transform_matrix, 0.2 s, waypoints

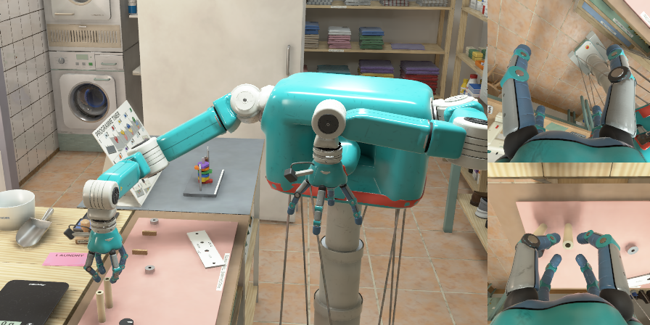R 461 -498 104, 0 0 -100, -85 52 0, 38, tips 0 -26 123, 25 0 123, 0 26 123, -26 0 123. L 418 23 329, 0 0 -100, 0 -100 0, 126, tips 0 73 123, 73 0 123, 0 -73 123, -73 0 123. Base. Camera 1604 251 902, -88 -31 -35, -33 94 0
right matrix: -0.520 -0.854 0.004 0.461 -0.854 0.520 -0.003 -0.498 0.000 -0.005 -1.000 0.104; gripper: 0.038; thumb: 0.000 -0.026 0.123; index: 0.025 0.000 0.123; middle: 0.000 0.026 0.123; ring: -0.026 0.000 0.123
left matrix: 1.000 0.000 -0.002 0.418 0.000 -1.000 0.000 0.023 -0.002 0.000 -1.000 0.329; gripper: 0.126; thumb: 0.000 0.073 0.123; index: 0.073 0.000 0.123; middle: 0.000 -0.073 0.123; ring: -0.073 0.000 0.123
base: 0.000 0.000 0.000

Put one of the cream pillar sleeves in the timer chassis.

right matrix: -0.519 -0.855 0.001 0.462 -0.855 0.519 -0.008 -0.500 0.006 -0.005 -1.000 0.086; gripper: 0.033; thumb: 0.000 -0.022 0.123; index: 0.021 0.000 0.123; middle: 0.000 0.022 0.123; ring: -0.022 0.000 0.123
left matrix: 1.000 0.000 -0.001 0.418 0.000 -1.000 0.000 0.023 -0.001 0.000 -1.000 0.330
base: 0.000 0.000 0.001
